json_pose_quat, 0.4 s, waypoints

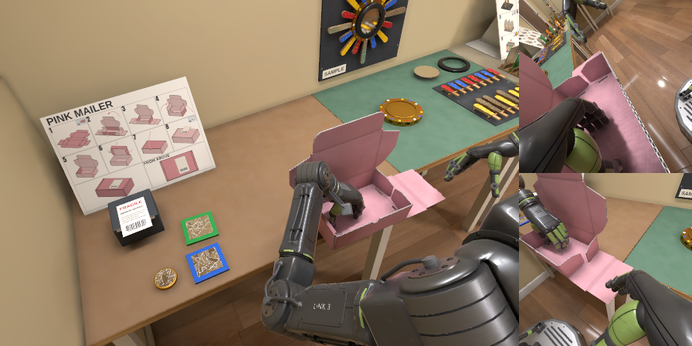R 335 -272 83, -32 52 -79, 93 31 -18, 96, tips 15 -13 123, 21 104 125, 4 106 125, -13 107 122, -28 101 104. L 432 47 20, -2 5 -100, -6 100 5, 57, tips 15 -11 124, 21 -82 125, 4 -83 125, -12 -83 121, -28 -85 109. Base. Camera -31 450 786, 67 -25 -70, -42 -91 -8
{"right": {"position": [0.335, -0.272, 0.083], "rotation": [0.303, -0.577, -0.750, -0.114], "gripper": 0.096, "thumb": [0.015, -0.013, 0.123], "index": [0.021, 0.104, 0.125], "middle": [0.004, 0.106, 0.125], "ring": [-0.013, 0.107, 0.122], "little": [-0.028, 0.101, 0.104]}, "left": {"position": [0.432, 0.047, 0.020], "rotation": [0.007, 0.028, -0.999, -0.024], "gripper": 0.057, "thumb": [0.015, -0.011, 0.124], "index": [0.021, -0.082, 0.125], "middle": [0.004, -0.083, 0.125], "ring": [-0.012, -0.083, 0.121], "little": [-0.028, -0.085, 0.109]}, "base": [0.000, 0.000, 0.000]}

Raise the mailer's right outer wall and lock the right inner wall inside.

{"right": {"position": [0.312, -0.292, 0.029], "rotation": [0.370, -0.582, -0.697, -0.198], "index": [0.021, 0.106, 0.125], "ring": [-0.013, 0.106, 0.122], "little": [-0.028, 0.104, 0.102]}, "left": {"position": [0.431, 0.046, 0.002], "rotation": [0.005, 0.028, -0.999, -0.024], "gripper": 0.056, "index": [0.021, -0.083, 0.125], "little": [-0.028, -0.084, 0.109]}}
